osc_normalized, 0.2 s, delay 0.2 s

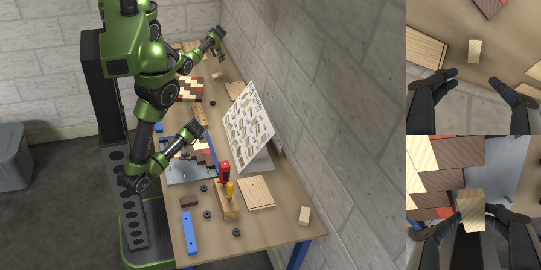R 180 -46 96, -21 -1 -98, 0 -100 1, 35, tips 0 -26 145, 12 26 146, -12 26 146. L 555 672 159, 23 9 -97, -36 93 0, 56, tips 0 37 146, 12 -36 146, -12 -36 146. Base. Camera 10 -1201 1345, 17 70 -69, 97 -23 0

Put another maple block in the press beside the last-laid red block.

[-0.001, 0.001, -0.003, 0.000, 0.000, 0.000, 0.69, 0.000, 0.000, 0.000, 0.000, 0.000, 0.000, 0.000, 0.000, 0.000, 0.000, 0.000, 0.000, 0.000, 0.000, 0.000, 0.11, 0.000, 0.000, 0.000, 0.000, 0.000, 0.000, 0.000, 0.000, 0.000, 0.000, 0.000, 0.000]
